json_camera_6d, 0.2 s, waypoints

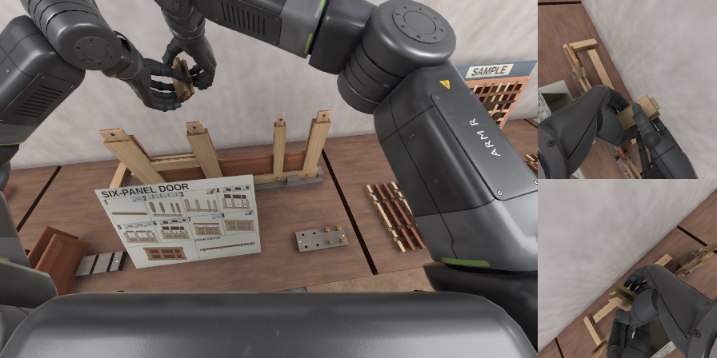R -215 -268 440, -76 21 62, 59 -19 79, 47, tips 15 16 124, 21 78 125, 4 78 125, -12 78 121, -28 80 109. L -217 -233 443, 57 -23 79, 78 -16 -61, 31, tips 14 -23 124, 21 -69 125, 4 -69 124, -12 -69 122, -27 -68 109. Base. Head 0 55. Camera 672, 0 -57 -82
{"right": {"position": [-0.215, -0.268, 0.440], "rotation": [-0.283, -0.959, -0.020, 0.586, -0.190, 0.788], "gripper": 0.047, "thumb": [0.015, 0.016, 0.124], "index": [0.021, 0.078, 0.125], "middle": [0.004, 0.078, 0.125], "ring": [-0.012, 0.078, 0.121], "little": [-0.028, 0.080, 0.109]}, "left": {"position": [-0.217, -0.233, 0.443], "rotation": [-0.267, -0.960, -0.083, 0.776, -0.163, -0.609], "gripper": 0.031, "thumb": [0.014, -0.023, 0.124], "index": [0.021, -0.069, 0.125], "middle": [0.004, -0.069, 0.124], "ring": [-0.012, -0.069, 0.122], "little": [-0.027, -0.068, 0.109]}, "base": [0.000, 0.000, 0.000], "head": [-0.001, 0.958]}

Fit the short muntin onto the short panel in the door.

{"right": {"position": [-0.215, -0.268, 0.440], "rotation": [-0.283, -0.959, -0.020, 0.586, -0.190, 0.788], "gripper": 0.038, "thumb": [0.015, 0.020, 0.124], "index": [0.021, 0.073, 0.125], "middle": [0.004, 0.075, 0.125], "ring": [-0.012, 0.074, 0.121], "little": [-0.028, 0.076, 0.109]}, "left": {"position": [-0.217, -0.233, 0.443], "rotation": [-0.267, -0.960, -0.083, 0.777, -0.163, -0.608], "gripper": 0.016, "thumb": [0.013, -0.044, 0.119], "index": [0.020, -0.058, 0.122], "middle": [0.004, -0.065, 0.124], "ring": [-0.012, -0.062, 0.120], "little": [-0.028, -0.068, 0.109]}, "base": [0.000, 0.000, 0.000], "head": [-0.001, 0.958]}
